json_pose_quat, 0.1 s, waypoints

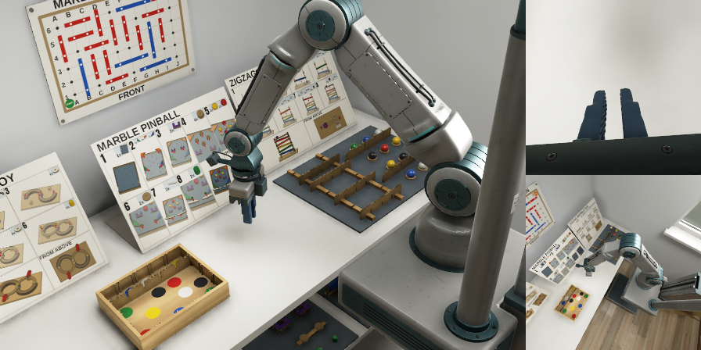R 509 157 855, 1 0 -100, 46 -89 0, 14. Base. Camera -375 842 1741, 63 -53 -57, -67 -74 -6
{"arm": {"position": [0.509, 0.157, 0.855], "rotation": [0.001, -0.972, -0.237, -0.004], "gripper": 0.014}, "base": [0.000, 0.000, 0.000]}

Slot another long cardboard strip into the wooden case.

{"arm": {"position": [0.501, 0.092, 0.855], "rotation": [0.002, -0.992, -0.123, -0.004]}, "base": [0.000, 0.000, 0.001]}
